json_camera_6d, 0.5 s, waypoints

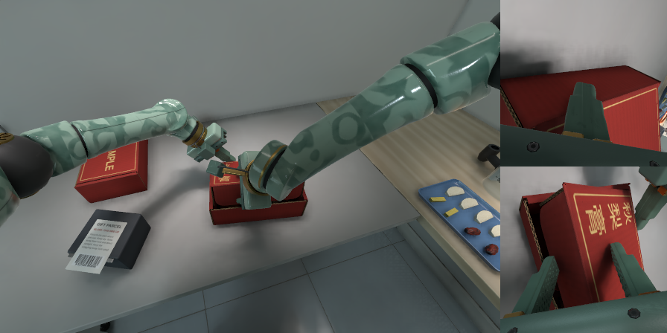R -23 47 523, -32 20 93, -8 -98 18, 58. L -58 -20 652, 64 47 61, 76 -48 -43, 0. Base. Head 0 48. Camera 547, 0 -67 -74
{"right": {"position": [-0.023, 0.047, 0.523], "rotation": [-0.944, 0.019, -0.328, -0.084, -0.979, 0.184], "gripper": 0.058}, "left": {"position": [-0.058, -0.020, 0.652], "rotation": [-0.091, -0.743, 0.663, 0.764, -0.478, -0.432], "gripper": 0.000}, "base": [0.000, 0.000, 0.000], "head": [-0.001, 0.837]}

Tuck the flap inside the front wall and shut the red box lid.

{"right": {"position": [-0.023, 0.052, 0.527], "rotation": [-0.949, 0.017, -0.314, -0.088, -0.973, 0.215], "gripper": 0.057}, "left": {"position": [-0.058, -0.019, 0.652], "rotation": [-0.090, -0.743, 0.664, 0.764, -0.479, -0.432], "gripper": 0.000}, "base": [0.000, 0.000, 0.000], "head": [0.000, 0.837]}
